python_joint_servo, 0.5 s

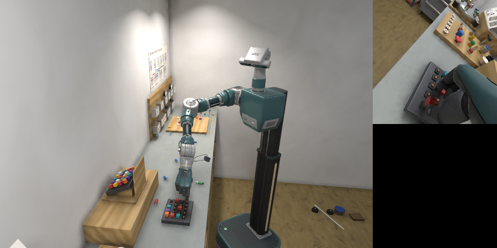R joints 85 3 -112 69 83 -32 16, 587 190 65, 0 -1 -100, 54 84 -1, 4, tips 15 34 124, 17 61 125, 6 45 63, -11 43 55, -22 42 51. Torso joints 778. Base. Camera 1004 1094 866, -38 -84 -39, -91 42 0
arm.servo_j([1.492, 0.054, -1.959, 1.199, 1.456, -0.551, 0.272])
arm.gripper.move(0.004)
arm.move_thumb(0.015, 0.034, 0.124)
arm.move_index(0.017, 0.061, 0.125)
arm.move_middle(0.006, 0.045, 0.063)
arm.move_ring(-0.011, 0.043, 0.055)
arm.move_little(-0.022, 0.042, 0.051)
torso.move(0.778)
base.move(0.000, 0.000, 0.000)

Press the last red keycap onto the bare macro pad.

arm.servo_j([1.492, 0.061, -1.961, 1.209, 1.449, -0.548, 0.280])
arm.gripper.move(0.000)
arm.move_thumb(0.018, 0.050, 0.118)
arm.move_index(0.018, 0.046, 0.119)
arm.move_ring(-0.011, 0.044, 0.055)
